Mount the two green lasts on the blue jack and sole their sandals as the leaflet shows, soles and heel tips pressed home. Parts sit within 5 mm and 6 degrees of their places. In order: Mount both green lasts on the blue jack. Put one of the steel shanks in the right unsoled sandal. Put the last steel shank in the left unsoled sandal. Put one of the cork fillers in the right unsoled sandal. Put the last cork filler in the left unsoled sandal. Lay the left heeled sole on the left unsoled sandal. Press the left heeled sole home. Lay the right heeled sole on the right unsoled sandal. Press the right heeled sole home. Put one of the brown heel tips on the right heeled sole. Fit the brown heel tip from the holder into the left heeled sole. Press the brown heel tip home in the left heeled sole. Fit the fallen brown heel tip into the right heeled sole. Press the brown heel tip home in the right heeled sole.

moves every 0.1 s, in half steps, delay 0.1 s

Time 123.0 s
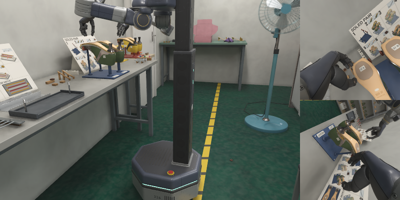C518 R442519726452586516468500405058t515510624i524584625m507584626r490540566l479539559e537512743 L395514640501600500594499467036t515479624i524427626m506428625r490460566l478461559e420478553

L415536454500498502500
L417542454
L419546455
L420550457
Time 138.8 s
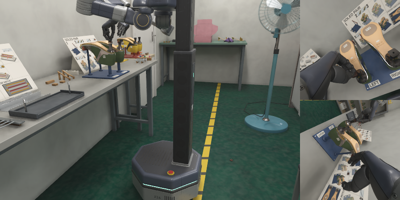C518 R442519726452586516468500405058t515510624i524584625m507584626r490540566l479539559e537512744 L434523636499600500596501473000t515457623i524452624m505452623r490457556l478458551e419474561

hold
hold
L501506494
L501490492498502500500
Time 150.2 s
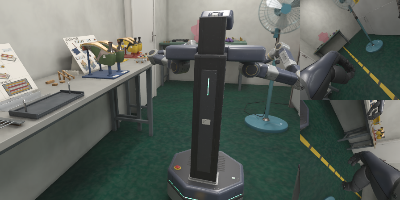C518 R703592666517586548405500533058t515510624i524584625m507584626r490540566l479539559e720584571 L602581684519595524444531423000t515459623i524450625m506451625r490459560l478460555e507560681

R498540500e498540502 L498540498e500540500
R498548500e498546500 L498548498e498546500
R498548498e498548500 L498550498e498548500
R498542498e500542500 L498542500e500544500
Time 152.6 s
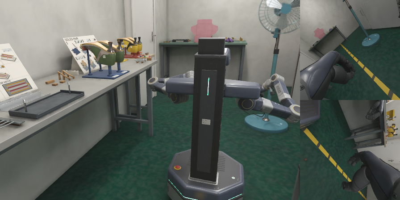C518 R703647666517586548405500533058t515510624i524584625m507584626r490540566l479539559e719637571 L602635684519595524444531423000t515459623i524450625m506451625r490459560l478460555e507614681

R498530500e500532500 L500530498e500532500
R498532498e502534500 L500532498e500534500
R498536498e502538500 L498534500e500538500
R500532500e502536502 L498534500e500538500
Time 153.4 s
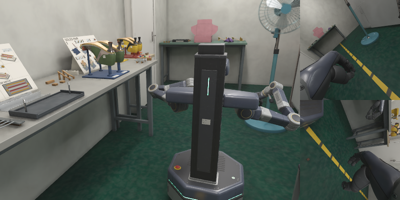C518 R703659666517586547405500533058t515510624i524584625m507584626r490540566l479539559e720651571 L602647684519595524444531423000t515459623i524450625m506451625r490459560l478460555e507628681

hold
L498502500
hold
hold
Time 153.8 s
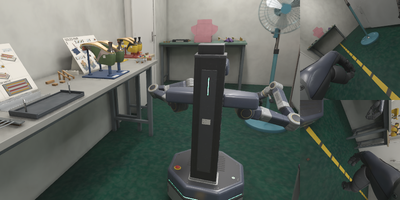C518 R703659666517586548405500533058t515510624i524584625m507584626r490540566l479539559e720651571 L602648684519595524444531423000t515459623i524450625m506451625r490459560l478460555e507628681

Rt501499500i500501500m500498499
Rt500494501i498507501m499485494
Rt500486501i495515501m498467477
Rt500482499i493518498m499465460
Rt501485498i494513497m502479459
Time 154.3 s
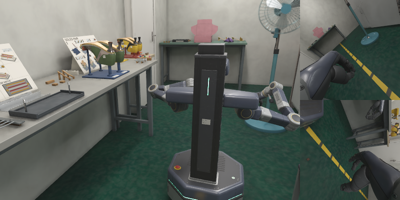C518 R703659666517586548405500533062t515500625i520597627m504557609r490540566l479539559e720652571 L602648684519595524444531423000t515459623i524450625m506451625r490459560l478460555e507628681

Rt500491498
Rt500496499
Rm500500497
Rt500501500i499499500
R495522503500510502500t500509502i499491502
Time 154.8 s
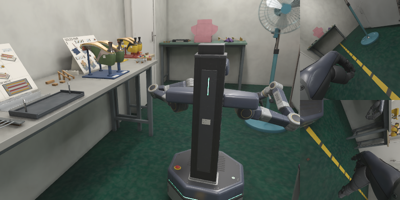C518 R703659666517586548405500533072t515488623i516605624m506544575r490540566l479539559e720652571 L602648684519595524444531423000t515459623i524450625m506451625r490459560l478460555e507628681

R488554510497524508500t500513501i500489501
R483576515496534511500t500514499i500485496e484546479
R483580515498536512500t500511494i500489492e482544478
R481578515498536512500t500511488i501487483e479546482
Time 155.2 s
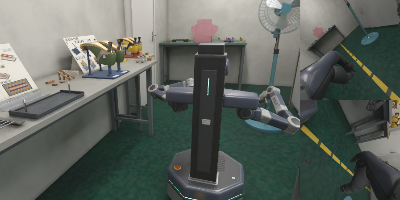C518 R701670668519588543412497547052t515501624i515591624m506544575r490540566l479539559e718658569 L602648684519595524444531423000t515459623i524450625m506451625r490459560l478460555e507628681

R481578515496536511500t500511485i501489487e478546488
R483578517496536511500t501511488i501490492e479542492
R483580517498536510500t501505494i501497498e477542494
R483580515498534510500t500502498i500496500
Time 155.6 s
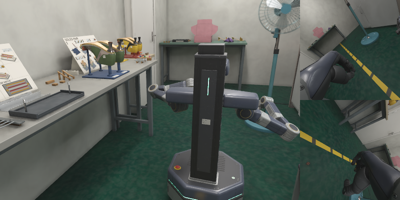C518 R697687672522591535428491569029t516516609i516575608m506544575r490540566l479539559e713667566 L602648684519595524444531423000t515459623i524450625m506451625r490459560l478460555e507628681

R483578515496534511500t500501499i500499499
R483578515496536511500t500504499i500497499m500500499r500500499l500500499
R483578517496536509500i500499500r499500500l500500501
R485578518498536510500t500502500i500498500l501500500
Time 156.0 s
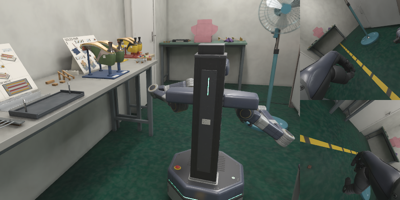C518 R694705675522594526450488586024t516519606i517572607m506544574r490540566l479539559e707678566 L602648684519595524444531423000t515459623i524450625m506451625r490459560l478460555e507628681

R485580516498536512500t501504499i501494498m500500497r500501498l500500498
R485580516496536511500t500499500i500499500m500499500r501500500l501500500
R485580516496536509500t500500501i499502501r500500501l500500501
R485578518496536509500t500499501m500500502
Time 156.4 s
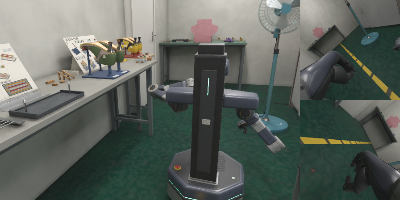C518 R690723678520596518476487596018t517523606i517568606m506544572r490540565l479539558e695691569 L602648684519595524444531423000t515459623i524450625m506451625r490459560l478460555e507628681

R485578516496536509500i500502500
R485578516496536509500e431542522
R485580518498536512500
R485580518498536512500
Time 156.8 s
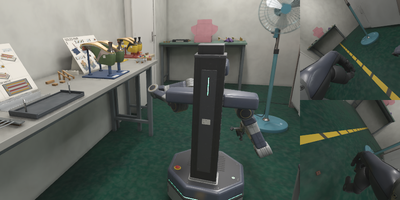C518 R686741682516598510504489599020t517522607i517572607m506544574r490540566l479539560e680702574 L602648684519595524444531423000t515459623i524450625m506451625r490459560l478460555e507628681

R485580516496536509500
R485578516496534509500
R485580516496534509500
R487578514498534510500
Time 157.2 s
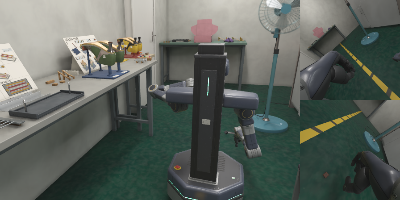C518 R683759685509600504531494595021t517522607i517572607m506544574r490540566l479539560e667707580 L602648684519595524444531423000t515459623i524450625m506451625r490459560l478460555e507628681

R487576514498532510500
R490570512499528508500
R492566511499522506500
R495562507499514504500e516492535
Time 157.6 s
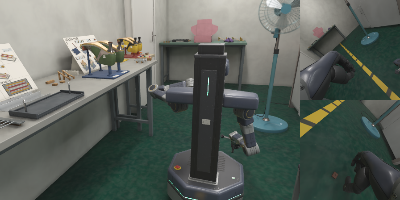C518 R680776688502600500552499585021t517522607i517572607m506544574r490540566l479539560e668707589 L602648684519595524444531423000t515459623i524450625m506451625r490459560l478460555e507628681

R498556502502506502500e513492529
R500538500
hold
hold
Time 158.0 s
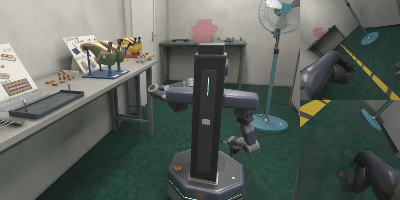C518 R679788689500600500558500582021t517522607i517572607m506544574r490540566l479539560e671706595 L602648684519595524444531423000t515459623i524450625m506451625r490459560l478460555e507628681

R500498500500500500500
hold
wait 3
R500498502
hold
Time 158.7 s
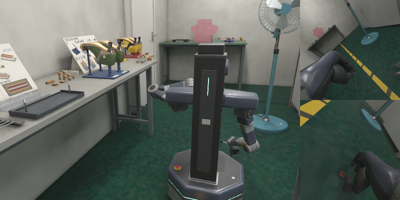C518 R679788689500600500558500582021t517522607i517572607m506544574r490540566l479539560e671706595 L602648684519595524444531423000t515459623i524450625m506451625r490459560l478460555e507628681

hold
R500500500500498500500
R500500500500486500500
R500502500500470500500
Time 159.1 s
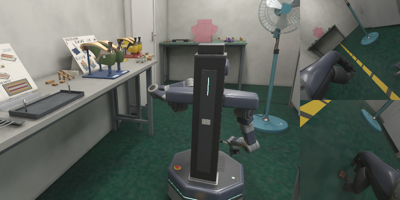C518 R679788689500600500557500582021t517522607i517572607m506544574r490540566l479539560e671705595 L602648684519595524444531423000t515459623i524450625m506451625r490459560l478460555e507628681

R498502500500464500500
R500502500500464500500
R500502500500462500500
R500502500502462500500e553476510
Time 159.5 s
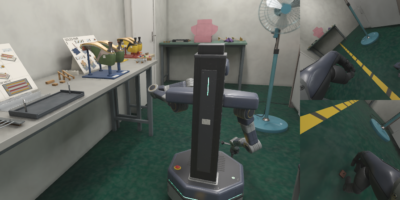C518 R678789689500600500536500593021t517522607i517572607m506544574r490540566l479539560e675704594 L602648684519595524444531423000t515459623i524450625m506451625r490459560l478460555e507628681

R498502500502464502500
R500502500500464502500
R498500500500464500500
R498500500500466500500
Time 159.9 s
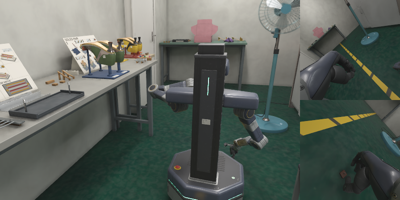C518 R678789690500600500508500600021t517522607i517572607m506544574r490540566l479539560e687697598 L602648684519595524444531423000t515459623i524450625m506451625r490459560l478460555e507628681

R498500500500474502500
R500500500500482502500
R491502496500486502500
R498500498500490500500e504432590
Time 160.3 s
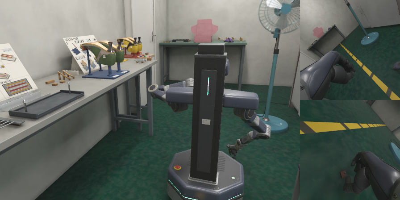C518 R678790690500600500487500599021t517522607i517572607m506544574r490540566l479539560e698684610 L602648684519595524444531423000t515459623i524450625m506451625r490459560l478460555e507628681

R504498501500490500500e493442582
R508496501500488500500e488464555
R496500497498478502500e486484532
R496500497500472500500e486496520
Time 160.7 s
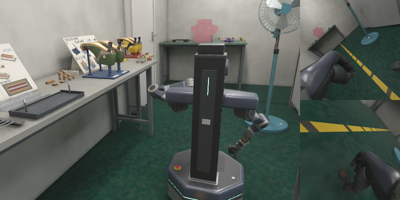C518 R679790690500600501478499598021t517522607i517572607m506544574r490540566l479539560e697673625 L602648684519595524444531423000t515459623i524450625m506451625r490459560l478460555e507628681

R496502497500468500500e486504512
R498504498500464500500
R498504498498462500500
R498502500498464500500e481518503
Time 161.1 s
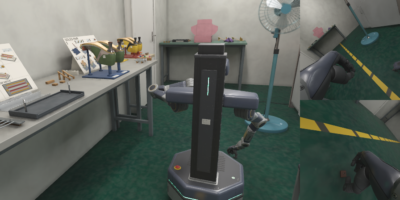C518 R678791690500600501455499589021t517522607i517572607m506544574r490540566l479539560e694673629 L602648684519595524444531423000t515459623i524450625m506451625r490459560l478460555e507628681

R498502500500464500500
R500502498500464500500e471528501
R498502500500462500500
R500502500500464500500e444544504
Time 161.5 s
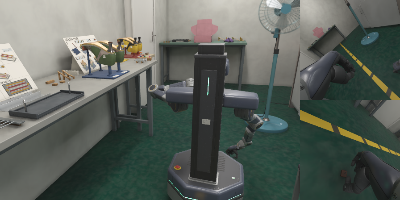C518 R678791690500600500432500573021t517522607i517572607m506544574r490540566l479539560e689678630 L602648684519595524444531423000t515459623i524450625m506451625r490459560l478460555e507628681

R498498498500474500500
R499498494500488500500
hold
hold
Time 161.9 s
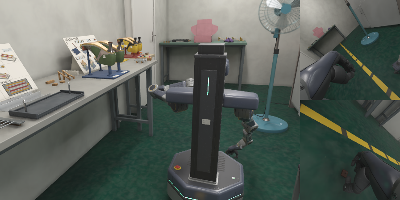C518 R678792689500600500419500559021t517522607i517572607m506544574r490540566l479539560e682683630 L602648684519595524444531423000t515459623i524450625m506451625r490459560l478460555e507628681

R500498500
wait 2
R500500498500512500500
R500502498500528500500e546482480
R502500500500536500500
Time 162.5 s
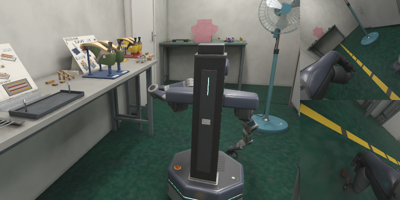C518 R678792689500600500421500562021t517522607i517572607m506544574r490540566l479539560e683683630 L602648684519595524444531423000t515459623i524450625m506451625r490459560l478460555e507628681

R500498502500536500500
R502500500500536500500
R500502500502536500500
R500502500502536500500
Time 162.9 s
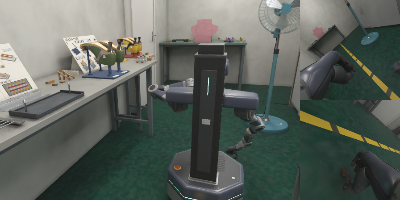C518 R678792689500600499441501581021t517522607i517572607m506544574r490540566l479539560e692679625 L602648684519595524444531423000t515459623i524450625m506451625r490459560l478460555e507628681

R500502500500536500500
R500502500500536500500
R500502500500536500500
R500502498500536500500
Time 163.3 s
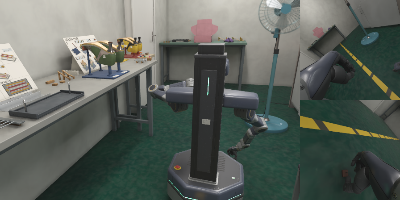C518 R678793690500600500465500594021t517522607i517572607m506544574r490540566l479539560e695680621 L602648684519595524444531423000t515459623i524450625m506451625r490459560l478460555e507628681

R502502498500536500500
R500502500500536500500
R502502500500536500500
R500502500500536500500
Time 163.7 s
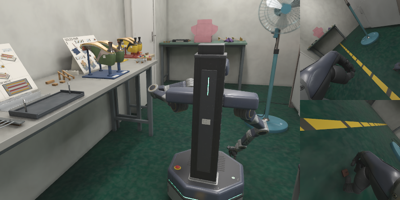C518 R679794689500600500492500600021t517522607i517572607m506544574r490540566l479539560e696683616 L602648684519595524444531423000t515459623i524450625m506451625r490459560l478460555e507628681

R500502500500536498500e487524481
R500502500500536498500
R500502502500536500500
R500502500500536500500
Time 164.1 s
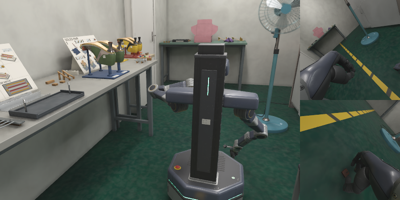C518 R679794690500600500520500598021t517522607i517572607m506544574r490540566l479539560e693688612 L602648684519595524444531423000t515459623i524450625m506451625r490459560l478460555e507629681

R500502500500534500500
R500504500500532500500
R502506498500532498500
R500508500500526498500
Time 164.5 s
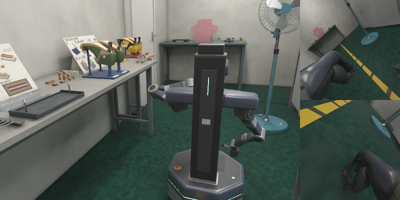C518 R679795690499600500545501589021t517522607i517572607m506544574r490540566l479539560e688693610 L602648684519595524444531423000t515459623i524450625m506451625r490459560l478460555e507628681

R500512500500520500500
R500516500502512500500
R500520500
R500516500
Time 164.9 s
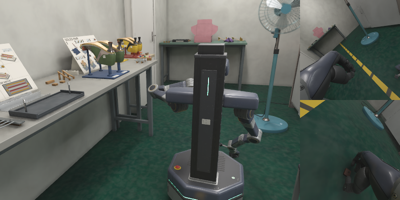C518 R679798690500600500558500581021t517522607i517572607m506544574r490540566l479539560e683695611 L602648684519595524444531423000t515459623i524450625m506451625r490459560l478460555e507628681

hold
R500498500500500500500
hold
hold
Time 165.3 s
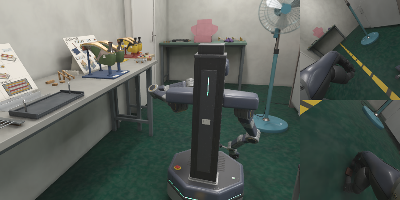C518 R679800690500600500558500581021t517522607i517572607m506544574r490540566l479539560e681696612 L602648684519595524444531423000t515459623i524450625m506451625r490459560l478460555e507628681

R500502500
R500506500
hold
hold
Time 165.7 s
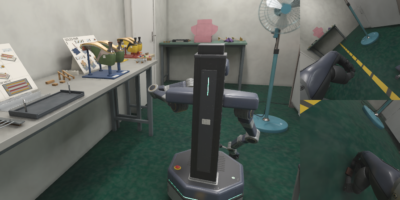C518 R679801690500600500558500581021t517522607i517572607m506544574r490540566l479539560e681696613 L602648684519595524444531423000t515459623i524450625m506451625r490459560l478460555e507628681

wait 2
R500500500
R500502500
R500502500
Ri500500501
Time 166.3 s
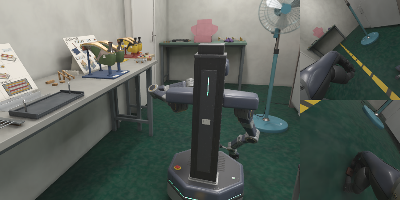C518 R679801690500600500558500581021t517522607i517571607m506544574r490540566l479539560e680696613 L602648684519595524444531423000t515459623i524450625m506451625r490459560l478460555e507628681

R500502500
hold
Rt500501500
Ri499501501
Rt501505500i500496501
hold
Ri501495501
Rt500502500i501495500
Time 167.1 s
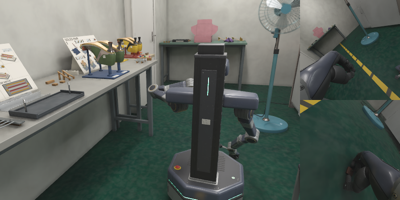C518 R679801690500600501558500581015t517526607i517569608m506544574r490540566l479539560e680696614 L602648684519595524444531423000t515459623i524450625m506451625r490459560l478460555e507629681

Rt500502500i501495500
Rt500502500i500495500
Rt500503500i500495500
Rt500499500i500499500
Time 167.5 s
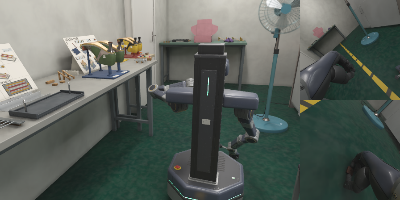C518 R679801690500600501558500581011t517528607i518564608m506544574r490540566l479539560e680696613 L602648684519595524444531423000t515459623i524450625m506451625r490459560l478460555e507629681

Rt500501499i500498499m500500499r500500499l500500499
Rt500504498i501496498m500500497r500500497l501500497
hold
Rt501505499i501494499m500500497r500500497l501501497
Rm500500497r500500497
R496502497m500500497l500500498
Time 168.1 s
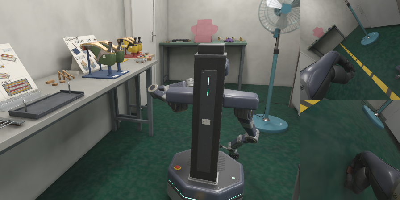C518 R679801690500600500558500581010t517529606i518564607m506544571r490540563l479540557e680696613 L602648684519595524444531423000t515459623i524450625m506451625r490459560l478460555e507628681

Rt500505498i501494498m500500497r500500497l500500498
R496500497
R496496497m500500497r500501497l500501498
R498488498
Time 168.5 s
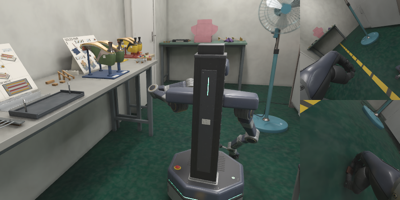C518 R679801690500600500558500581009t518529606i518564608m506544567r490540560l479540554e680696613 L602648684519595524444531423000t515459623i524450625m506451625r490459560l478460555e507628681

R502480500m500500497r500501498l500501498
R500472500
R500466500
R500458500m500501499r500501499l500501499
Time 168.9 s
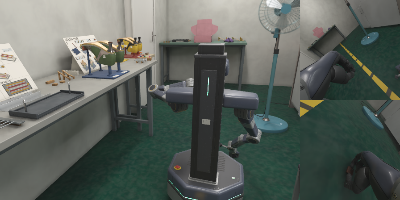C518 R679797690500600500558500581009t518529606i518564608m506544564r490541557l478541552e683696611 L602648684519595524444531423000t515459623i524450625m506451625r490459560l478460555e507628681

R500448500e531486483
R500452500
R500472500r500501499
hold
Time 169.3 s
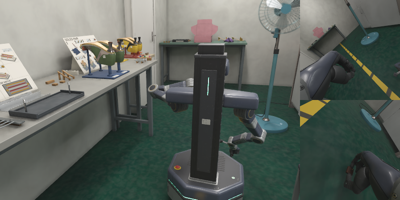C518 R679787690500600500558500581010t518529606i518564608m506545563r490542556l478542551e689693607 L602648684519595524444531423000t515459623i524450625m506451625r490459560l478460555e507628681

hold
hold
Re489510492
Re477522480
Re470528472
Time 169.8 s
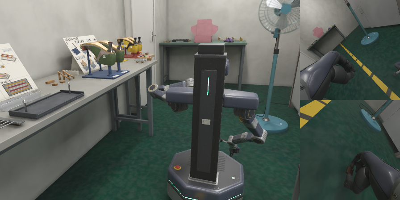C518 R679787690500600500558500581010t518529606i518564608m506545563r490543556l478542551e689694606 L602648684519595524444531423000t515459623i524450625m506451625r490459560l478460555e507628681

Re466528474
Re464528475
Re463526479
Re462522483
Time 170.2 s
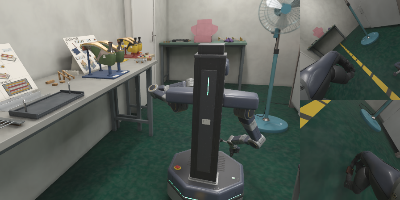C518 R679787690500600500558500581010t518529606i518564608m506545563r490543556l478542551e682700600 L602648684519595524444531423000t515459623i524450625m506451625r490459560l478460555e507628681

Re462520485
Re464518487
R500498500e463516489
R503468494502496498500e469516470
